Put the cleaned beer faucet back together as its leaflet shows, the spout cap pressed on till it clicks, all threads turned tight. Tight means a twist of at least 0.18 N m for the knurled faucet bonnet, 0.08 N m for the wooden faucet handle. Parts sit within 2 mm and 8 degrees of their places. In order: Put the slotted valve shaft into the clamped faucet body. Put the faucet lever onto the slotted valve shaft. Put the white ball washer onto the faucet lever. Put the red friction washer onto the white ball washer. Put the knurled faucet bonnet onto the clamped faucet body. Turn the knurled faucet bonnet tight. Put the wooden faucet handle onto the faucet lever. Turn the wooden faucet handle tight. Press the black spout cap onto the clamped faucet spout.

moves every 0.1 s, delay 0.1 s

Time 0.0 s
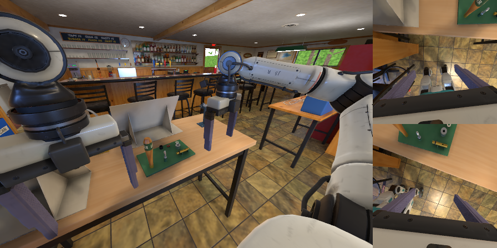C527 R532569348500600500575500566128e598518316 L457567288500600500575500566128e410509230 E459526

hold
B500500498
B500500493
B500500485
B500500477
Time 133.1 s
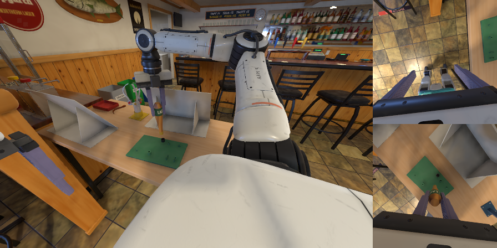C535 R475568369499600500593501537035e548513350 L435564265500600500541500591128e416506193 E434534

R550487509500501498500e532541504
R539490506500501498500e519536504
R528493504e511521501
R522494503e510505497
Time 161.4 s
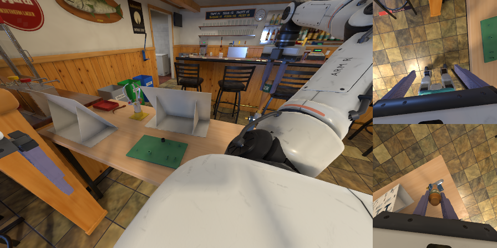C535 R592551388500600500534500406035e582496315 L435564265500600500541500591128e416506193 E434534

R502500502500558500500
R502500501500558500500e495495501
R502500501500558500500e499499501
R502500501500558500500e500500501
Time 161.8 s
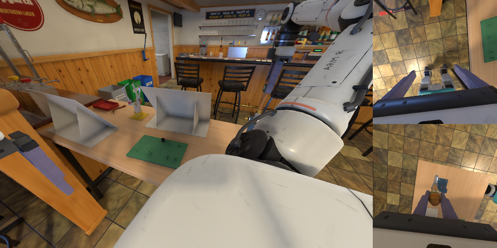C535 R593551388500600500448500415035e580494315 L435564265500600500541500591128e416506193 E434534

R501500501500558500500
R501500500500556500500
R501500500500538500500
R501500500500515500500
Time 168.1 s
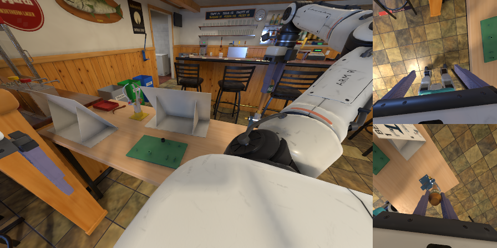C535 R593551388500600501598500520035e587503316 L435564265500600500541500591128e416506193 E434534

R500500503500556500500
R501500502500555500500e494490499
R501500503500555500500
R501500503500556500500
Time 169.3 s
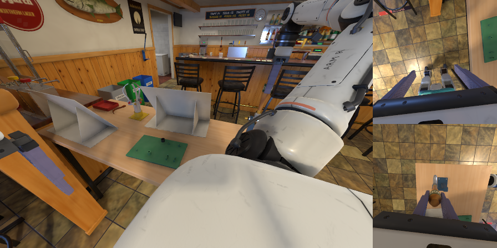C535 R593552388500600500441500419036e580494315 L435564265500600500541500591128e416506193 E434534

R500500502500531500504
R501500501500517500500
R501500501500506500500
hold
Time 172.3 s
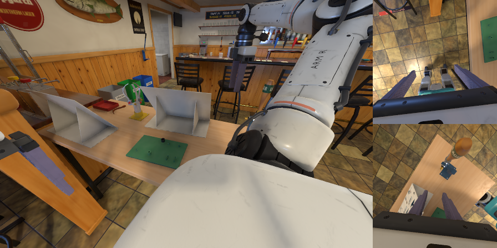C535 R554551395500600500523500403048e574495323 L435564265500600500541500591128e416506193 E434534

R468500494499464501500e497503506
R468501494499465501500e495503507
R468501493499465500500e496504508
R468500493500465500500e496505509
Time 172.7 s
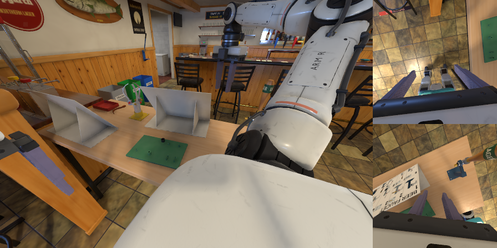C535 R539551392500600500571500430048e572496326 L435564265500600500541500591128e416506193 E434534

R468500494500464501500e495505510
R469500494499464501500e493506511
R469500494499465500500e491506512
R468500494500465500500e490506512
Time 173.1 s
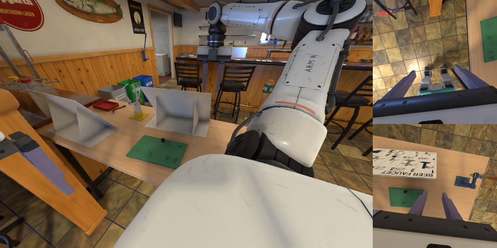C535 R525551389500600500598500478048e569498331 L435564265500600500541500591128e416506193 E434534

R468500493500464501500e489505512
R468500493500464501500e488504511
R468500494500465501500e486504512
R468500494500465501500e484503512
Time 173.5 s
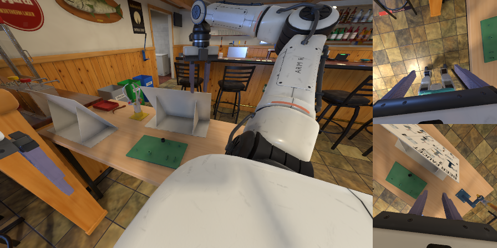C535 R510551386500600500594500533048e563500337 L435564265500600500541500591128e416506193 E434534

R468501494500464501500e483501510
R469500494500464500500
R471500494500467500500
R477500495499475501500
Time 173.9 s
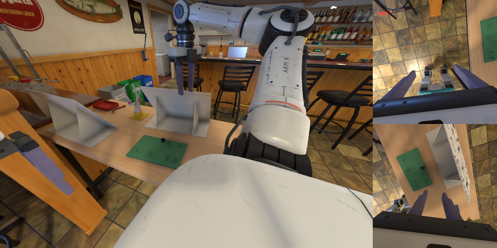C535 R496551383501600500563499577048e554500341 L435564265500600500541500591128e416506193 E434534

R481500497499482501500
R481501497500486501500
R479501496500490501500
R478501496500495500500
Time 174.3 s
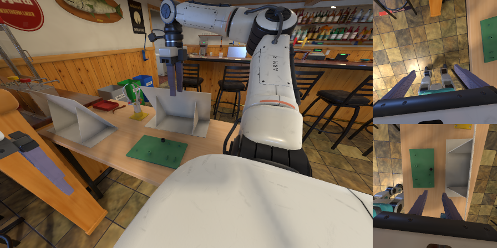C535 R487552382500600500540500592048e548499342 L435564265500600500541500591128e416506193 E434534

R482502498500498500500
R490502499
hold
hold
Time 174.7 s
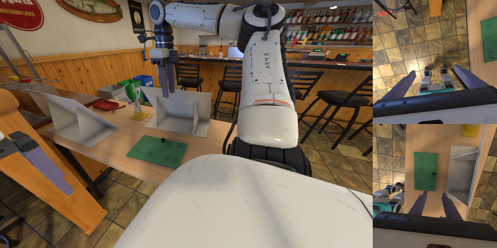C535 R481552381501600500537500593048e544497342 L435564265500600500541500591128e416506193 E434534

hold
B497500499
B487500494
B472500486
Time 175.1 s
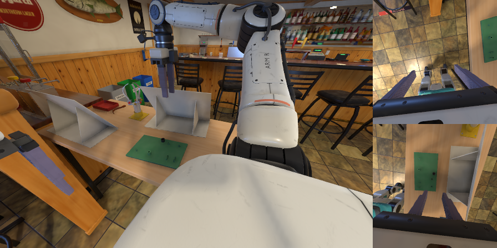C535 R481552381501600499537500593048e546497341 L435564265500600500541500591128e418506193 E434534

B458501479
B450501476
R502497499 L502498500 B451501477
B459501481
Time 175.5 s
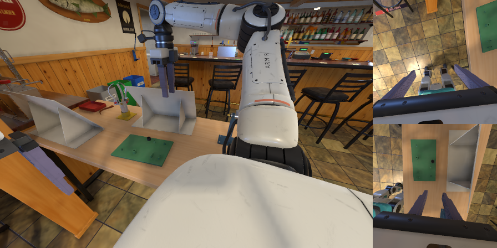C535 R481552381500600500537500593048e547497341 L435564265500600500541500591128e418506193 E434534

R498502501 L498501500 B473501487
L497502500 B489500494
hold
hold
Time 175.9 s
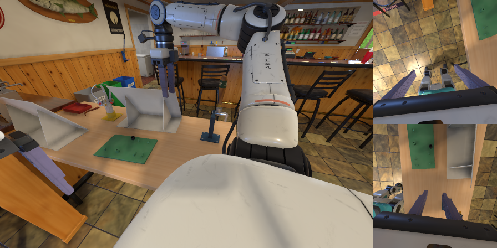C535 R481552381500600500537500593048e543498343 L435563265499600500541500591128e415506193 E434534

R499500500
hold
hold
hold
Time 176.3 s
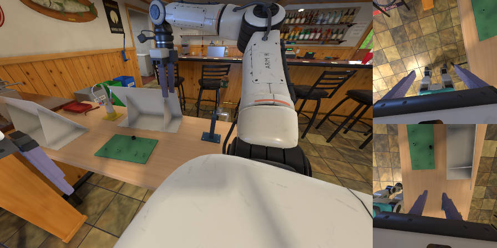C535 R481552381500600500537500593048e544498342 L435564265500600500541500591128e416506193 E434534

hold
hold
R491508501502500504500
R481519503503499509500
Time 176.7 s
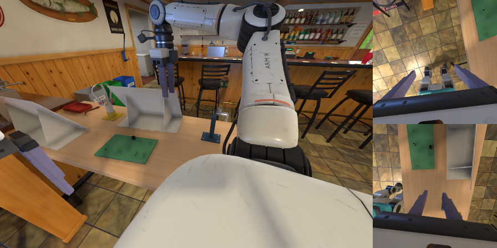C535 R480552381499600500537500593048e545498343 L435564265500600500541500591128e416506193 E434534

R473528504504498513500
R468533504506498516500
R465533504506499518500
R465533504506498518500
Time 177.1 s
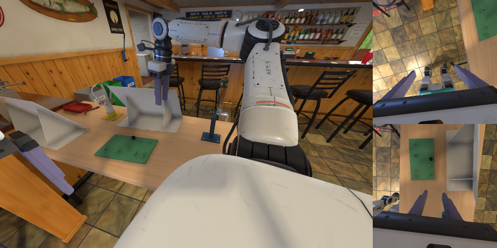C535 R468565382479597507534501594048e551509347 L435564265500600500541500591128e416506193 E434534

R465534504506498517500
R465534504506498518500
R465533504506498518500e509536508
R465532503506498517500
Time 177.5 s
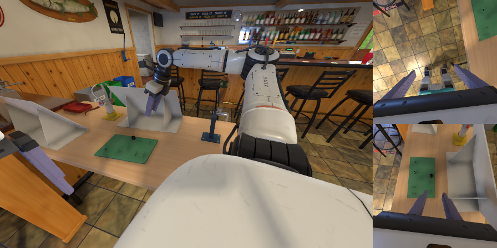C535 R452580384453587514531501595048e555524351 L435564265500600500541500591128e416506193 E434534

R465534503506498517500
R466536505506499516500e492513505
R471533505504500512500e480493505
R476529503503499507500
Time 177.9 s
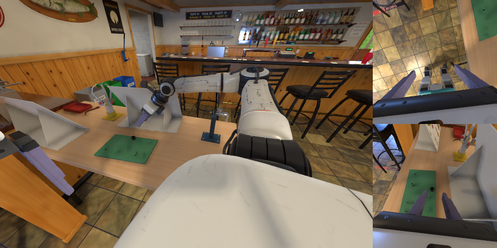C535 R437595385434572520529500596048e551529353 L435564265500600500541500591128e416506193 E434534

R479528503502499505500
R482527503501500503500
R485524503501500502500
R488520502
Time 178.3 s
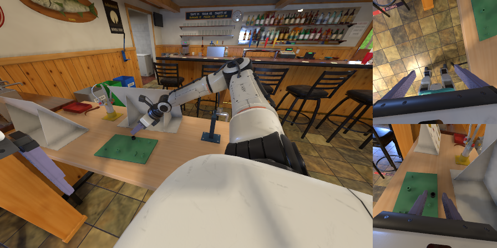C535 R428607386429567520528500596048e538525355 L435564265500600500541500591128e416506193 E434534

R493512501
hold
hold
hold
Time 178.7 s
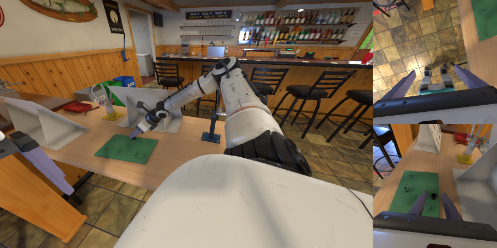C535 R426611386428567521528500596048e535526356 L435564265500600500541500591128e416506193 E434534

R497507500
R493513500
R493514501
R494512502
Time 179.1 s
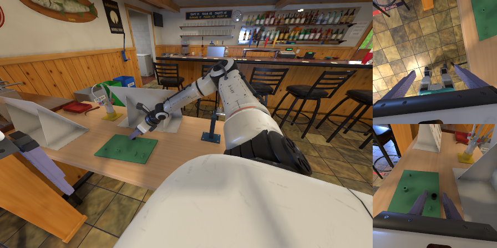C535 R424615386428567521528500596048e531528357 L435564265500600500541500591128e416506193 E434534

R496509501
R497506501
hold
hold
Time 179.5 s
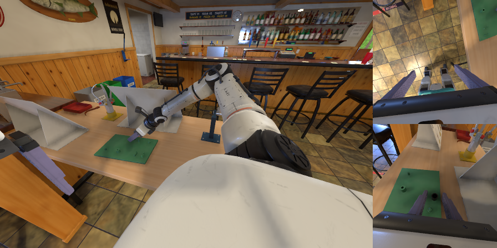C535 R422619387428567521528500596048e529530357 L435564265500600500541500591128e416506193 E434534

R500500499
hold
hold
R500500500500500500460
